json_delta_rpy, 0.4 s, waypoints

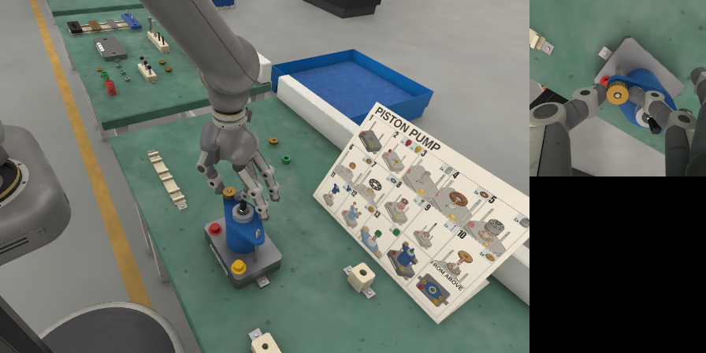R 449 -137 152, 0 0 -100, 46 -89 0, 24, tips 0 -25 176, 30 96 176, 0 22 178, -30 95 176. Base. Camera 150 -566 665, 51 54 -67, 77 -64 6

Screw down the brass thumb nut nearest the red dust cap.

{"arm": {"position": {"x": 0.7, "y": -0.1, "z": 5.9}, "rotation": {"roll": 0.0, "pitch": -0.3, "yaw": 22.2}, "grip": 0.20, "thumb": {"thumb_x": 0.0, "thumb_y": -4.3, "thumb_z": 0.3}, "index": {"index_x": 0.0, "index_y": -0.3, "index_z": 0.0}, "middle": {"middle_x": 0.0, "middle_y": 3.8, "middle_z": 0.3}, "ring": {"ring_x": 0.0, "ring_y": -0.1, "ring_z": 0.1}}}
